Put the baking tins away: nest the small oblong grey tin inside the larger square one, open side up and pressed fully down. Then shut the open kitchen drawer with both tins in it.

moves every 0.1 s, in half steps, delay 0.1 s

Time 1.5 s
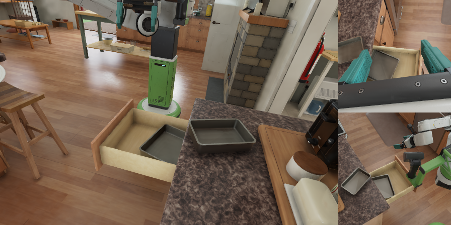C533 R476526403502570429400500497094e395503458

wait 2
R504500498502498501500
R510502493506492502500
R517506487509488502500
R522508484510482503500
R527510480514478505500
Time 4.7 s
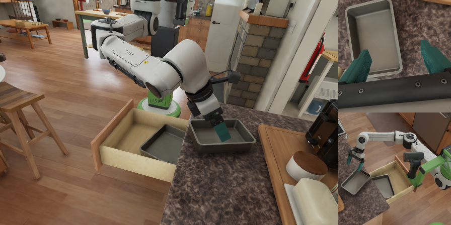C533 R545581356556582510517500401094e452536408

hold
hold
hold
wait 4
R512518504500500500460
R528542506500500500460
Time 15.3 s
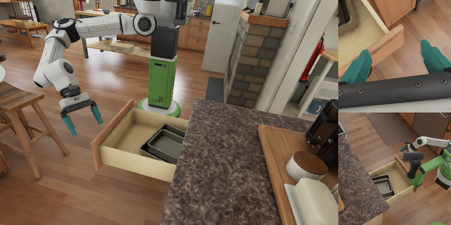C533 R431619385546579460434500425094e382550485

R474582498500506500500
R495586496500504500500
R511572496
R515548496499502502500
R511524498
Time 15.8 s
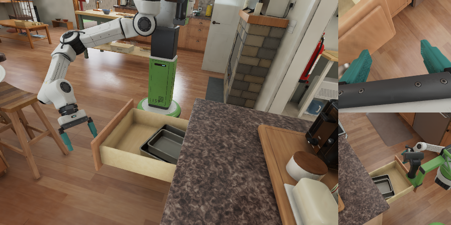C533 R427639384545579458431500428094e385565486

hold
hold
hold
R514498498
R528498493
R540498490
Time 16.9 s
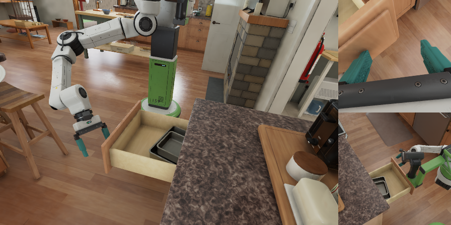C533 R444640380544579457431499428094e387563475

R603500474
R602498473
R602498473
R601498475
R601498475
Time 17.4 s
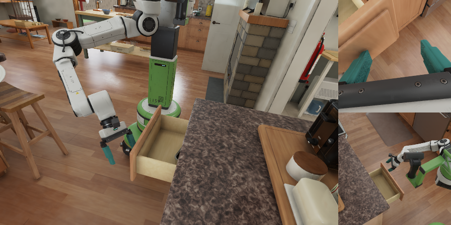C533 R472640373544579457431499428094e395557451

R601498475
R602498476
R601498475
R592498476
R581498480
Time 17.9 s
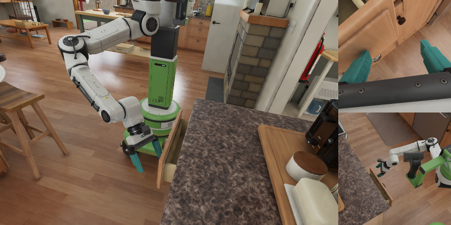C533 R498640366544579457431499428094e411559433

R563498485
R548498488
R536498492
R526498495
R521498495
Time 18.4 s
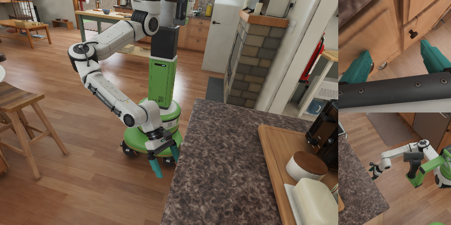C533 R515640362544579457431499428093e422563425

R516500495
R510500497
hold
hold
R480496503
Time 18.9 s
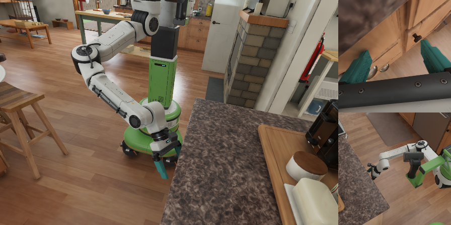C533 R519640361544579457431500428094e425564424

R458492509
R437482515
R429470519
R430464518
R438466517e451464533
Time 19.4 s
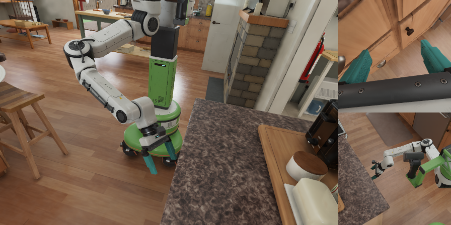C533 R507636364544579457431500428094e415560430

R453474513e464470526
R470482507e477482518
R486490505e488490509
hold
hold
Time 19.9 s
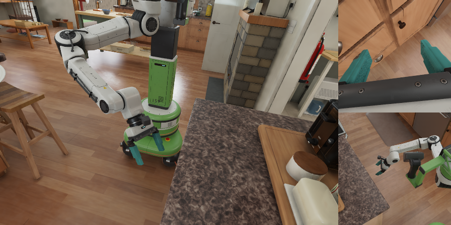C533 R496630367544579457431500428094e406554436

hold
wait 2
R501500498
hold
R502500501
hold
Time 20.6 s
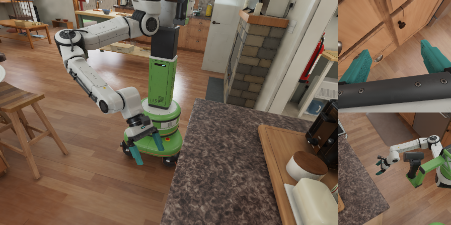C533 R496630367544579457431500428094e407554436

R500500500
hold
hold
hold
hold
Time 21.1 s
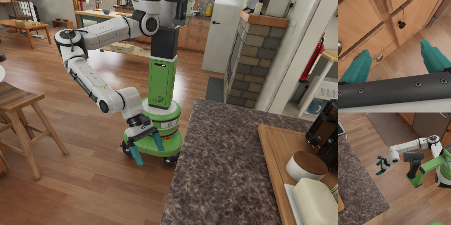C533 R496631367544579457431500428094e407554436

hold
hold
hold
hold
hold
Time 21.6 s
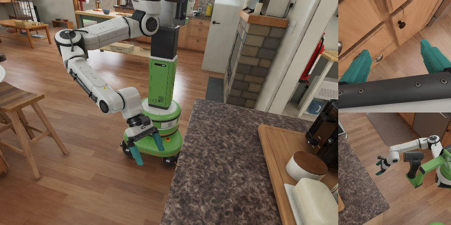C533 R496631367544579457431500428094e407554436

done
